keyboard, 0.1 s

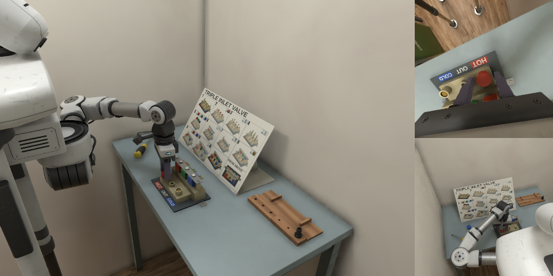R -138 595 865, -1 100 -1, -35 1 94, 45. Base. Camera 646, 1 47 88, 100 -1 0

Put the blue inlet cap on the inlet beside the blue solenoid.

> r6
